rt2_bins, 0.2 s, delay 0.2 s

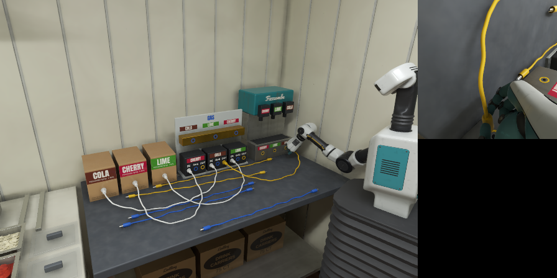R 642 -424 47, 51 -57 -65, 25 82 -52, 4, tips 18 33 107, 19 59 108, 6 45 63, -10 43 56, -22 42 51. Base. Camera -149 1134 753, 67 -66 -35, -70 -71 0

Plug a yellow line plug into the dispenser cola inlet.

0 132 127 127 128 128 130 254 128 128 128 128 128 128 128 128 128 128 128 128 128 128 128 128 128 128
